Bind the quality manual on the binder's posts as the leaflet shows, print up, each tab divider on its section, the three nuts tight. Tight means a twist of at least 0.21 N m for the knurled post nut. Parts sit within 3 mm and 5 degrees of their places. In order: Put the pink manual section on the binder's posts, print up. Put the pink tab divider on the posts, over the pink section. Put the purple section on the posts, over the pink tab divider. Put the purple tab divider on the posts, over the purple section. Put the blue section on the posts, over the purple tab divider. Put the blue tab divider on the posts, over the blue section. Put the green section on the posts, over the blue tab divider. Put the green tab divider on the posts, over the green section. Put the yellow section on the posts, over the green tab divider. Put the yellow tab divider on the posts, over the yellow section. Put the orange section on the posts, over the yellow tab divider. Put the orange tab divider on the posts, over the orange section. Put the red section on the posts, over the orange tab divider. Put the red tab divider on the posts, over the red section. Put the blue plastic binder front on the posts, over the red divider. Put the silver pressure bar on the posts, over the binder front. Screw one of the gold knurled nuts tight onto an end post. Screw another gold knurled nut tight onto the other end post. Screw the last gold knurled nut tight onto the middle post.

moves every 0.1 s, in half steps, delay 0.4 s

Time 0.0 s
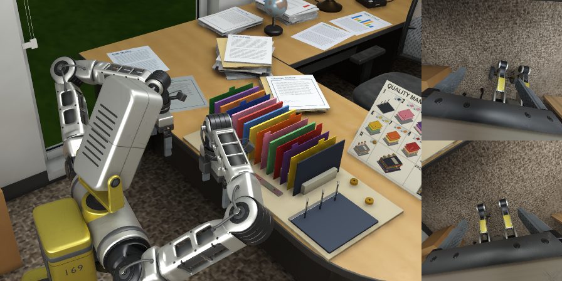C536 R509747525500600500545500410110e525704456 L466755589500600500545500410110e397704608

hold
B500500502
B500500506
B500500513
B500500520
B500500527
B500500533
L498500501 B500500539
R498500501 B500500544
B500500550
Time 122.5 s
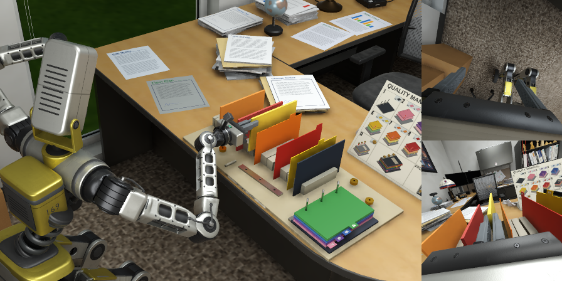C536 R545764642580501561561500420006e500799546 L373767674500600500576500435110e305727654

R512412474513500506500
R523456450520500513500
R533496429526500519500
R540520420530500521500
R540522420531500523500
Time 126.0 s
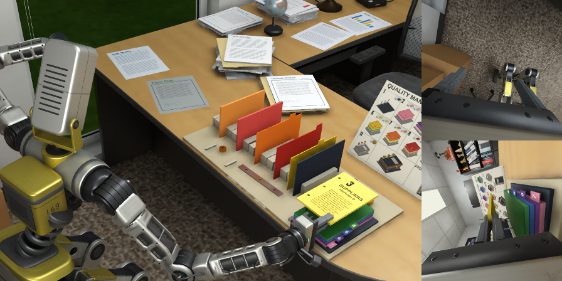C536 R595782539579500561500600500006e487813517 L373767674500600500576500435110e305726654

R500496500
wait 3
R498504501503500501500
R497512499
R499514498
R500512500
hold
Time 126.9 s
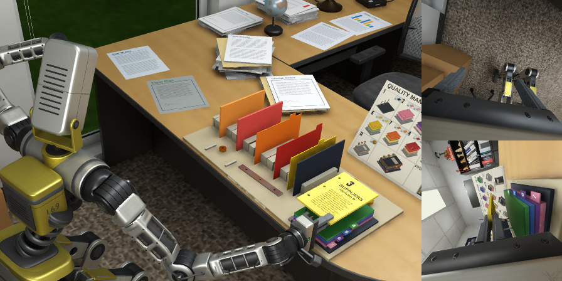C536 R595781539579500561500600500006e487813517 L373767674500600500576500435110e305726654

R500504500
hold
hold
R498498501
hold
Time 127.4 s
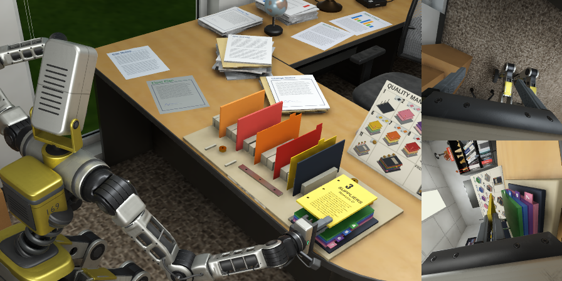C536 R594784539579500561500600500006e486814517 L373767674500600500576500435110e305726654

R500506500
R500518500
R500528500
R500530500
R499524498500500500510
R499512498500500500507
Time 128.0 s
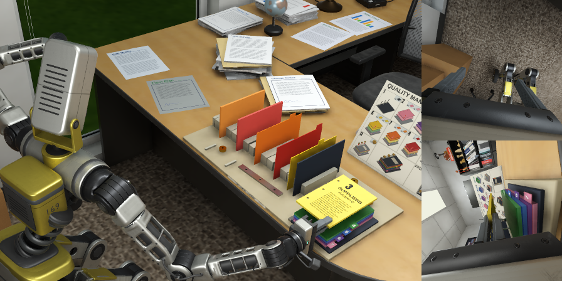C536 R594785539579500561500600500006e486814517 L373767674500600500576500435110e305726654

hold
hold
hold
hold
R503498482
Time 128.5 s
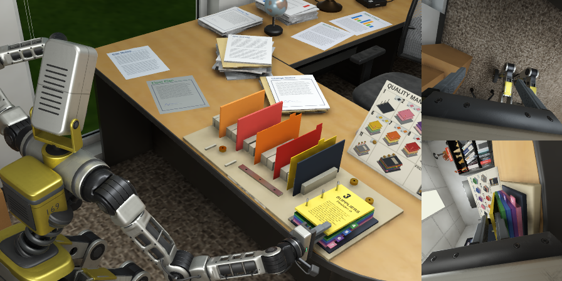C536 R594791539579500561500600500013e484816518 L373767674500600500576500435110e305726654

R504498462
R502498444
R499496439498500501509
R483476451494500502500
R465462475488498503500
R460466511477496505500
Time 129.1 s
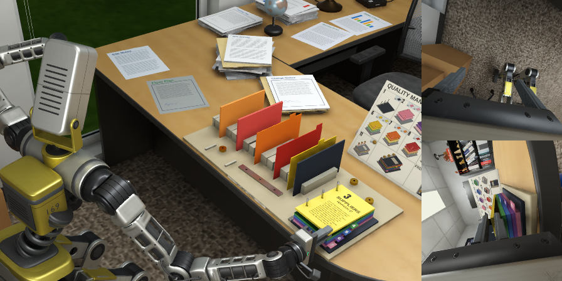C536 R595791535579500561500600500013e485815517 L373767674500600500576500435110e305726654

R464480540469494508500
R467486552465492508500
R467486552462492507500
R467486552462492507500
R467488552463492505500
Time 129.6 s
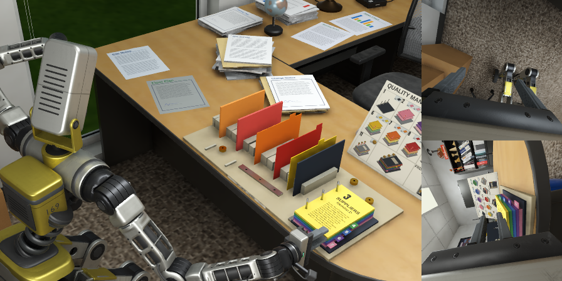C536 R589785527578508562497600491022e483813508 L373767674500600500576500435110e305726654

R468488554463492502500
R468486554465492496500
R470488554466492491500
R474490552467492485500
R477492550470492479500
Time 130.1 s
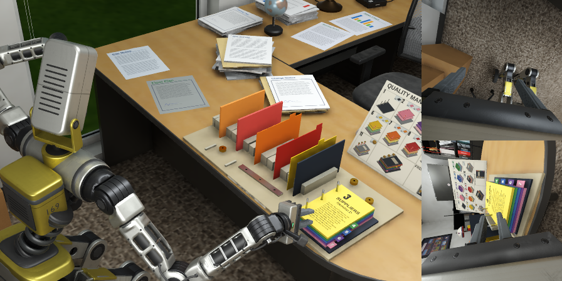C536 R579781542573536559493589455022e484808501 L373767674500600500576500435110e305726654

R481494548474490474500
R485496543477490472500
R488496541481490470500
R489498538482490469500
R490498537483490466500
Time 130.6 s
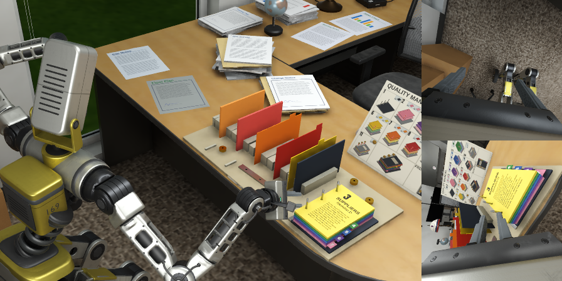C536 R572778556574543551507571430022e486802498 L373767674500600500576500435110e305726654

R490498537483490466500
R489500538484490467500
R489498538484490467500
R489498538484490467500
R489498538484490467500
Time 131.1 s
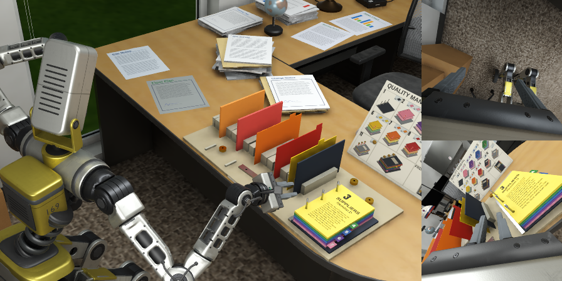C536 R569778566580530551532552420022e484804497 L373767674500600500576500435110e305726654

R489498538483490466500
R487498539483490466500
R488498541484490467500
R497498552486492471500
R506498562488494477500
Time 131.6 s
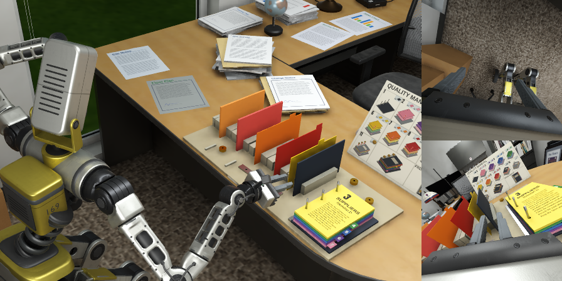C536 R567777576582515555549529418022e482807498 L373767674500600500576500435110e305726654

R511500559493496485500
R515498545
R511500524
R503500508
hold
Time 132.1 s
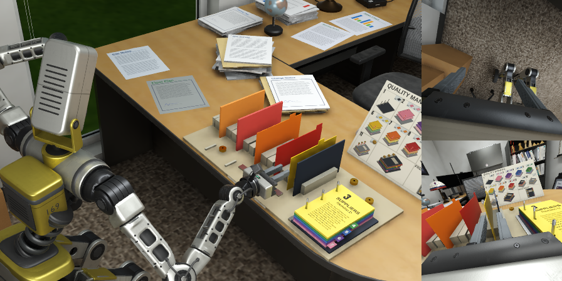C536 R566777590580500560560501420022e484809503 L373767674500600500576500436110e305726654

R500500500
R501500502
R509502506
R517502513
R527502521
R529502524
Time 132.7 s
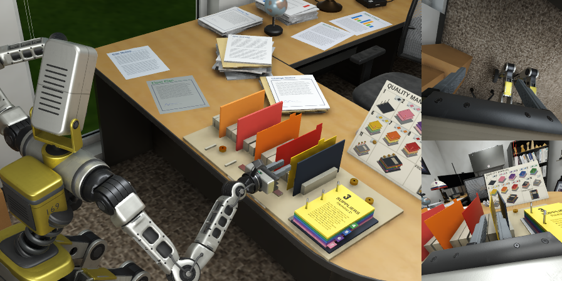C536 R568777595580500560560500420022e487809509 L373767674500600500576500435110e305726654

R527502521
R522500517498500501500e517484513
hold
R504498502
hold
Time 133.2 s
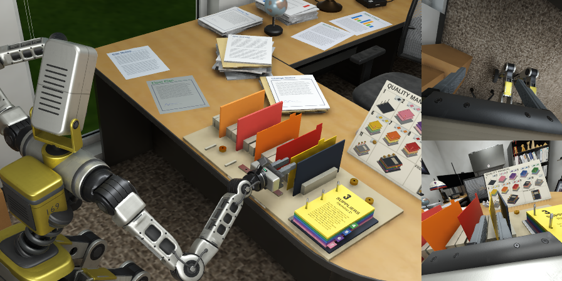C536 R572777598580500560560500420022e490808513 L373767674500600500576500435110e305726654

R500500500500500500478
hold
hold
hold
hold
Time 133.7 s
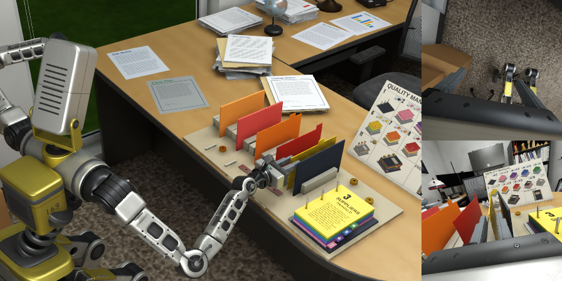C536 R576777601580500560560500420022e492806515 L373767674500600500576500435110e305726654

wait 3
R500504500
hold
hold
R502484499
R502462499
R500426500
R499406498503500501500
R500402493508500505500
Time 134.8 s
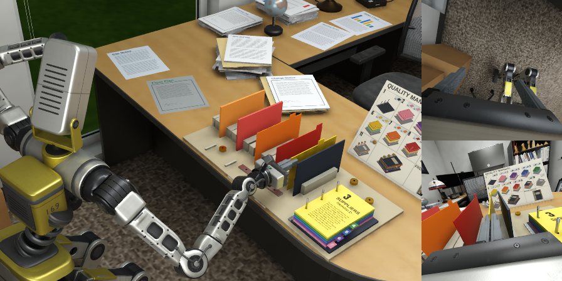C536 R576777601580500560560500420001e492807515 L373767674500600500576500435110e305726654

R502418485514500510500
R504452473521500515500
R505484466527500521500
R504502465531500523500
R502502463531500523500
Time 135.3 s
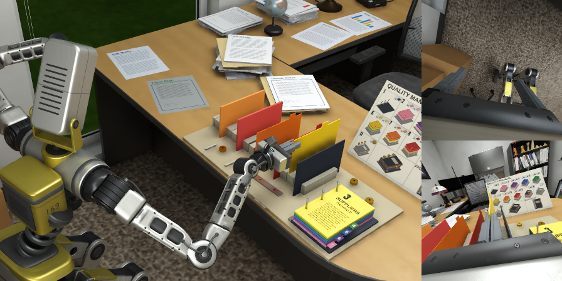C536 R576757600580501560560504420001e499797516 L373767674500600500576500435110e305726654

R502502463531500523500
R505502463531500523500
R505502463531500523500
R505500463529500524500
R504502465529500524500
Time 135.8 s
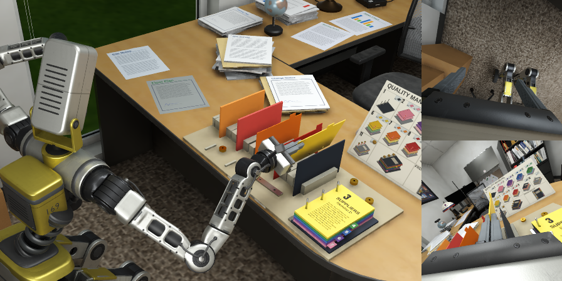C536 R577753591579500561557536426001e498798515 L373767674500600500576500435110e305726654

R504502465531502523500
R504502465531502523500
R505500463529500524500
R505500463529500524500
R505502463531500523500
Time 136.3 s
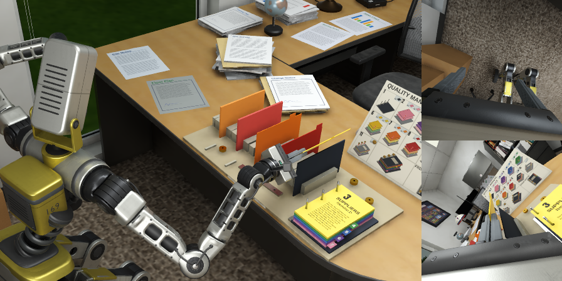C536 R578754582579501561547564439001e495803514 L373767674500600500576500435110e305726654

R504502465531500523500
R502502463531500523500
R504500465531502523500
R507504462529502524500
R512512455529500524500
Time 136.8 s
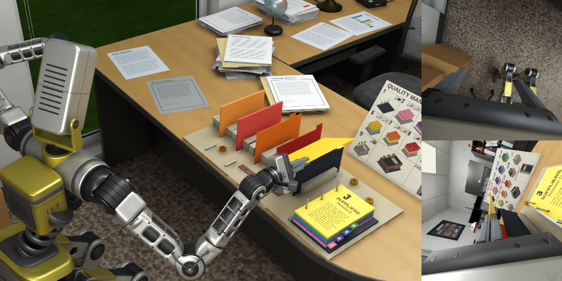C536 R579754572579500561528588463001e492807516 L373767674500600500576500435110e305726654

R518526446529500524500
R530548439523500518500
R539566435516500511500
R546578435
R546578438503502501500
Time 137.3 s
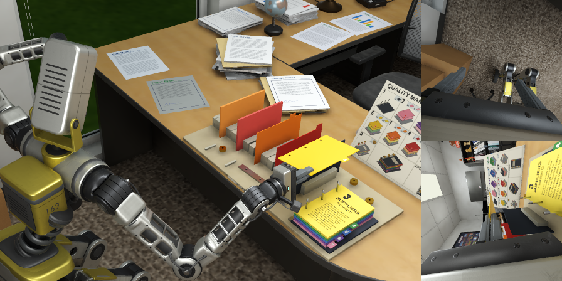C536 R580756560579501561507599489001e490810519 L373767674500600500576500435110e305726654

R541570448
R531556459
R519538474
R509526487
hold
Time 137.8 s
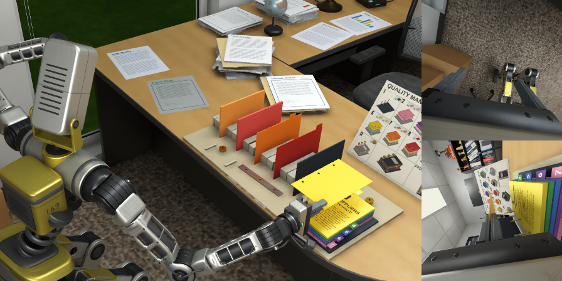C536 R591774544579500561500600500001e487813517 L373767674500600500576500435110e305726654

R500504500
hold
hold
R501506502501500502500
R501512502
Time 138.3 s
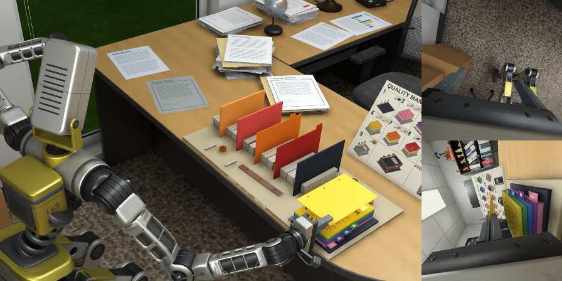C536 R594782539580500561500600500001e486813517 L373767674500600500576500435110e305726654

R500514500501498502500
R499512498
R500508500
hold
hold
hold
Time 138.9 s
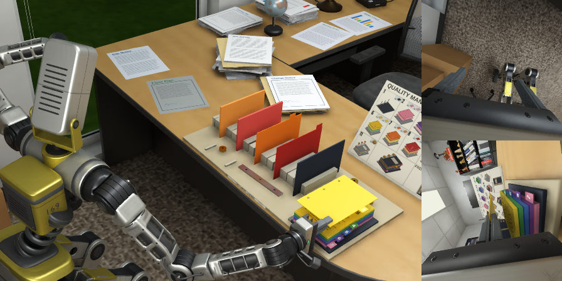C536 R595784539579501561499600500001e486813517 L373767674500600500576500435110e305726654

hold
hold
R498498501
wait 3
R500508500
R500518500
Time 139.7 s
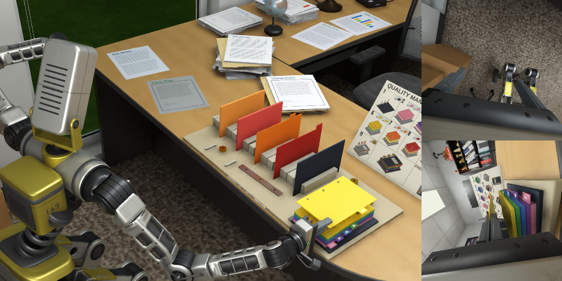C536 R594785539579501561499600500001e486814517 L373767674500600500576500435110e305726654

R500524500
R500522500500500500510
R500514500500500500508
hold
hold
hold
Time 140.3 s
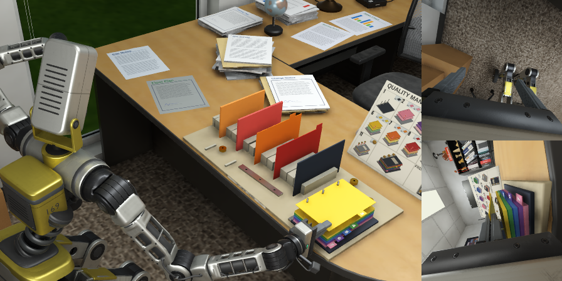C536 R594789539579501561499600500001e485815518 L373767674500600500576500435110e305726654

hold
R500498481
R502498463
R505498445
R500494441500500500514
R480480454497500499500
R459466481493500500500
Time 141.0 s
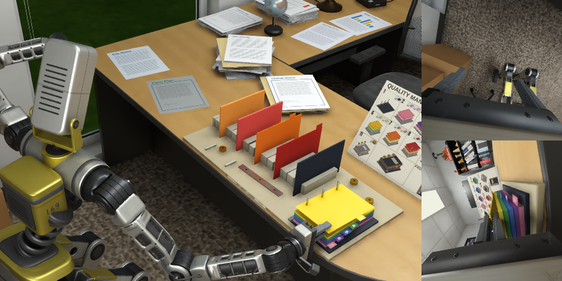C536 R594790539579501561499600500007e485815518 L373767674500600500576500435110e305726654

R444468528487498501500
R440482569479496501500
R437490587475496502500
R436490590475496502500
R435490591477496501500
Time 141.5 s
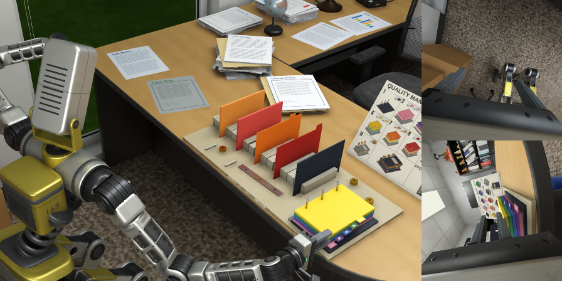C536 R592787526579501561499600499021e483813511 L373767674500600500576500435110e305726654

R436490590477494501500
R436490590477494501500
R437490587475494502500
R435490588475496502500
R438490589476496499500
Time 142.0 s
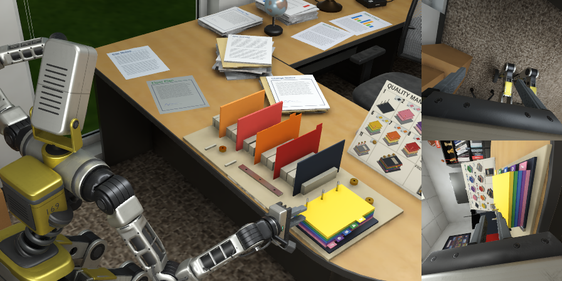C536 R574782548577516561498597477021e476819510 L373767674500600500576500435110e305726654

R438490589476494496500
R438492589476494492500
R439492591475494487500e537480521
R442494591476494484500
R445496592477494482500
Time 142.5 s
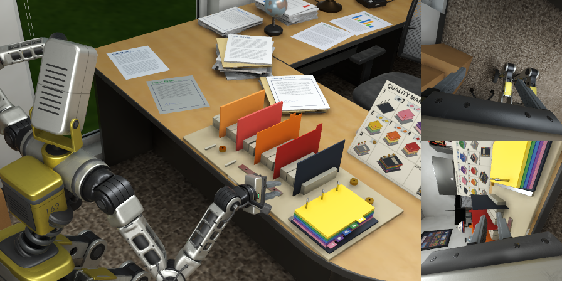C536 R557780572575531559498590456021e478818512 L373767674500600500576500435110e305726654

R445496592476492477500
R448498590477492472500
R450498586479492471500
R453500582479492471500
R454500581479490471500
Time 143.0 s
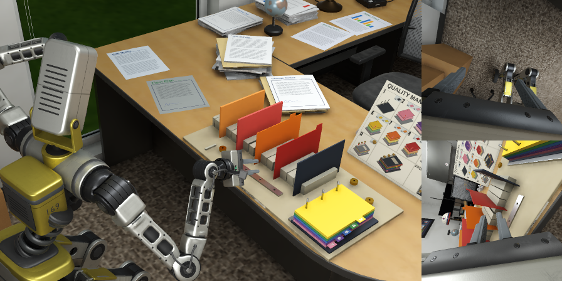C536 R542778596576534555511577437021e488813520 L373767674500600500576500435110e305726654

R456500580480490468500e504494554
R456500580480492468500e502492556
R456500580481492470500
R456498580481492470500
R455498578481492470500
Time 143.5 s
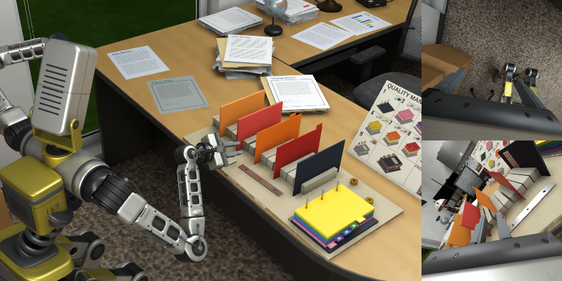C536 R529777619581525554533556424021e491812536 L373767674500600500576500435110e305726654

R453500579481490470500
R454500581481490470500e492486555
R459500581481492470500e493480556
R471498585483494473500e490478559
R485500588487494480500e485478559
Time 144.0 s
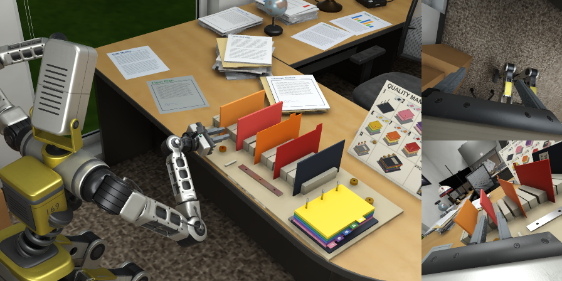C536 R518777640582512556551529419021e490810552 L373767674500600500576500435110e305726654

R500500571494496490500e488480545
R509500548498498497500
R511500524
hold
hold
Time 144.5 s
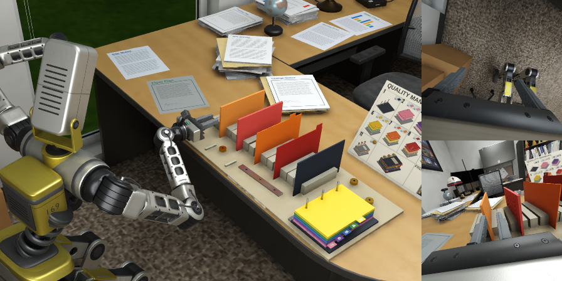C536 R509777663580501560560502420021e487805567 L373767674500600500576500435110e305726654

hold
hold
hold
R509500506
R519500514
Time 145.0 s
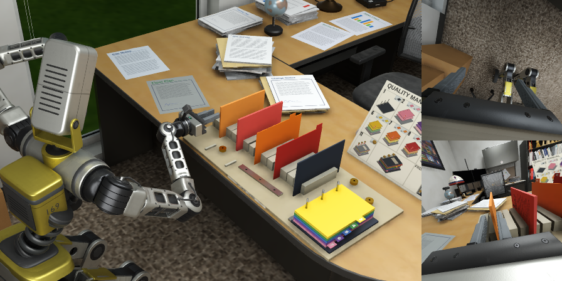C536 R511777669580500561561500420021e486803571 L373767674500600500576500435110e305726654

R528500522
R531500523
R528500522
R522500517
R514500510
hold
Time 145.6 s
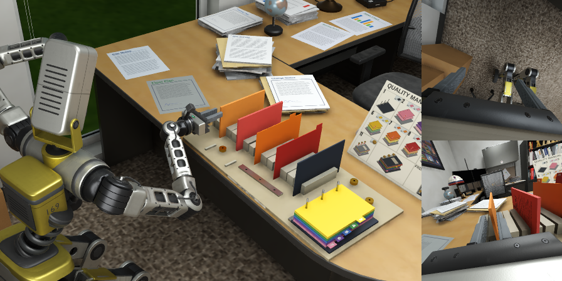C536 R514777672580500561561500420021e486802573 L373767674500600500576500435110e305726654

hold
R497500499500500500478
hold
hold
hold
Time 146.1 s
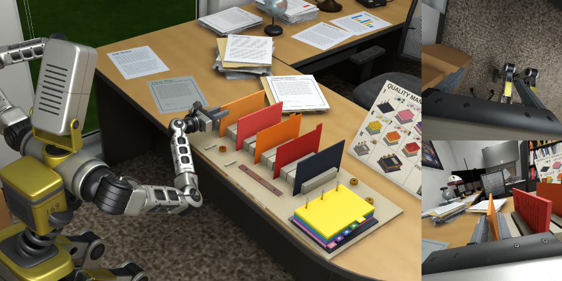C536 R519777675580500561561500420021e486800575 L373767674500600500576500435110e305726654

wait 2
R500482500
R500460500
R500426500e512466516
R500406500e514454522
R500392500e512448526
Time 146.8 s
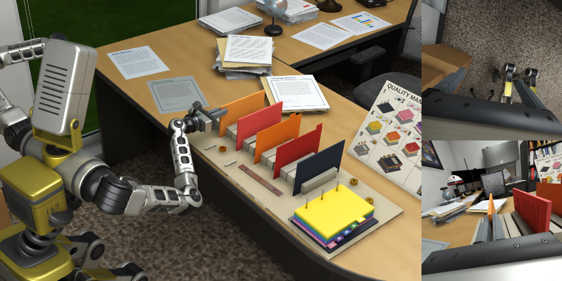C536 R519777675580500560560500420006e486800575 L373767674500600500576500435110e305726654

R500388500e508444528
R502386499502500496500e507438529
R504392495503500498500e504440526
R515418471510500505500e513466501
R529448441520500513500e524496475
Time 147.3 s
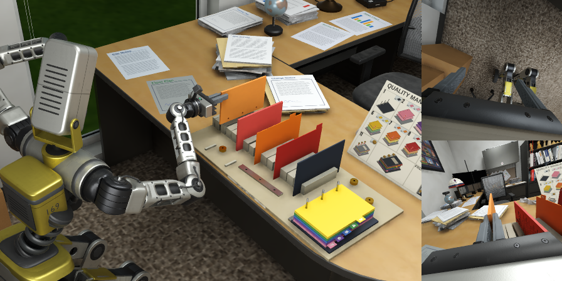C536 R519758676580501561561500420006e489791580 L373767674500600500576500435110e305726654

R543482418528500518500
R547506411530500521500
R550518407530500521500
R550518407531502523500
R550518407531502523500
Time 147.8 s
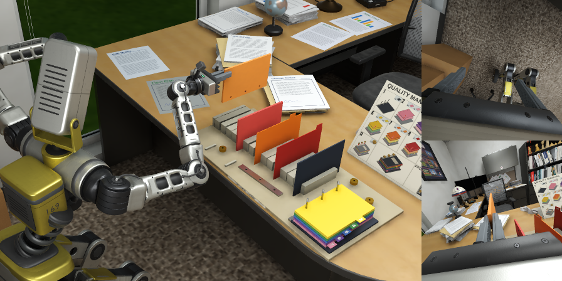C536 R521735672579500561561506421006e492780582 L373767674500600500576500436110e305726654

R550518407531502523500e513540430
R551518406531502523500e511536427
R550518407531502523500
R547518406530500521500
R549518405530500521500
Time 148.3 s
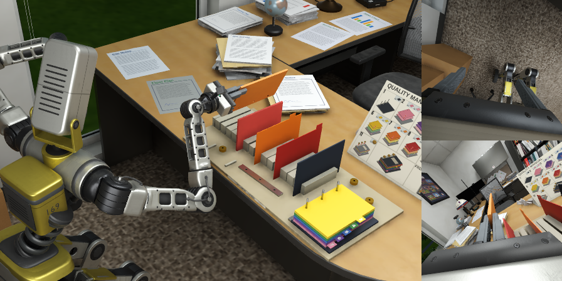C536 R535738645579500561555542428006e497793565 L373767674500600500576500435110e305727654

R550516407531502523500
R550518407531502523500
R550518407531502523500
R550518407529502524500
R550518407529502524500
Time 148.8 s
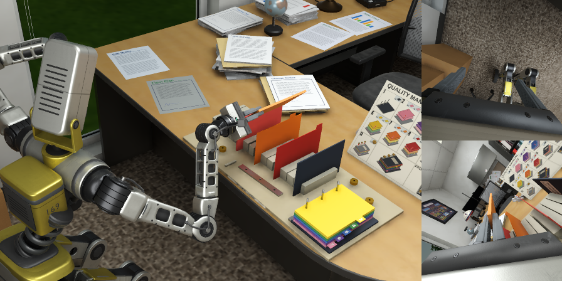C536 R547743620579500561544570444006e498803546 L373767674500600500576500435110e305727654

R549518405530502521500
R549518405531502523500
R550518407531500523500
R551522408528500522500
R553528407525502520500
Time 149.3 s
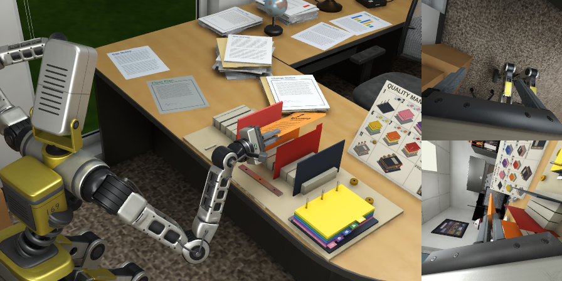C536 R560748595579501561525591466006e493809532 L373767674500600500576500435110e305727654

R552538410521502515500
R553548416516502511500
R553558424510502508500
R551562427505502504500
R550566430
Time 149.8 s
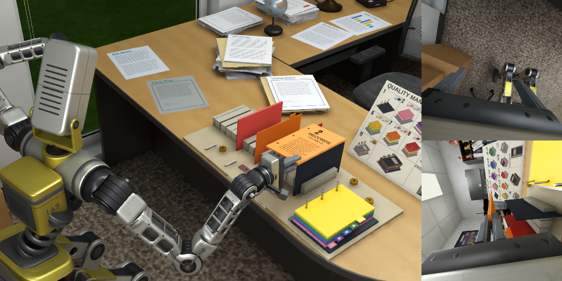C536 R572753572579501562508599489006e490812525 L373767674500600500576500435110e305727654

R551568435
R545558443
R533548455
R521534473
R509522487502500499500
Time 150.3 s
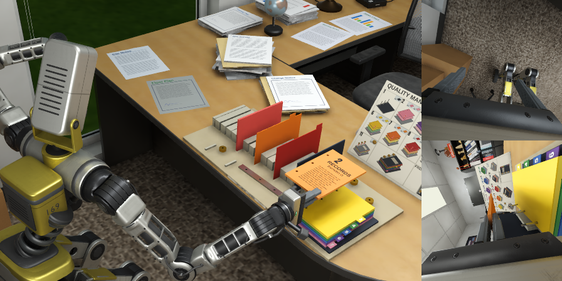C536 R587769549579501561499600500006e487814519 L373767674500600500576500435110e305727654

R503510498
hold
hold
hold
R497504499
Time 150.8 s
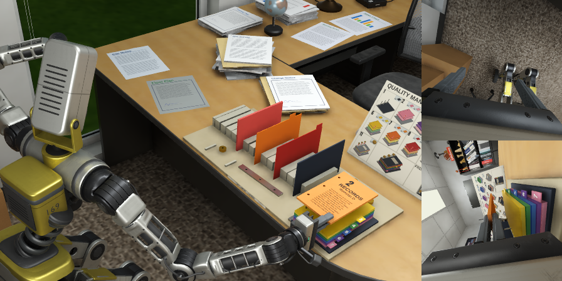C536 R595781539579500561500600500006e487813517 L373767674500600500576500435110e305727654

R497510499503500501500
R499512498
R500512500
hold
hold
hold
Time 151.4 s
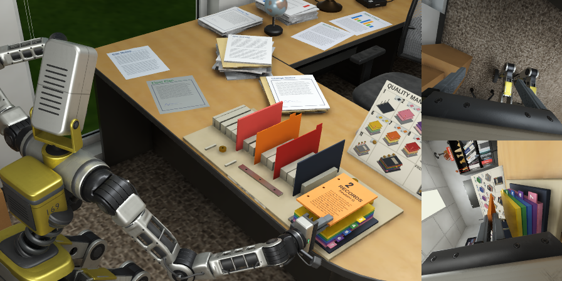C536 R594783539579500561499600500006e487813518 L373767674500600500576500435110e305727654

R500506500
R500516500
R500522500
R500518500500502500510
R500510500500500500507
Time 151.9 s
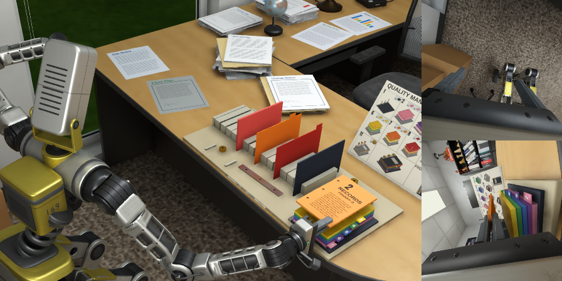C536 R594785539579500561499600500006e486814518 L373767674500600500576500435110e305726654

R498504501
hold
hold
hold
hold
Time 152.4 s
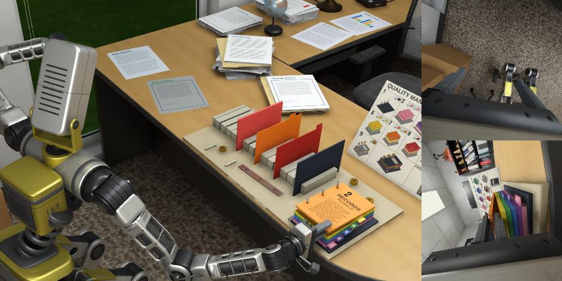C536 R594789539580501561499600500013e485815519 L373767674500600500576500435110e305726654

R503498482
R503498460
R504498443
R499494439500502500509
R477478453496500500500
R452464481488498503500
R438470522477496505500
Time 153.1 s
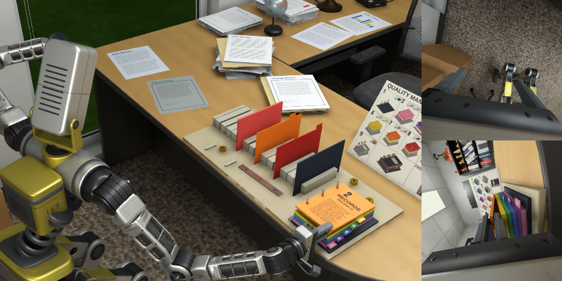C536 R595789536579501561499600500013e486814517 L373767674500600500576500436110e305727654

R431484556468494506500
R427492572464492506500
R427492575462492507500
R428490574462492507500
R428490574464492506500
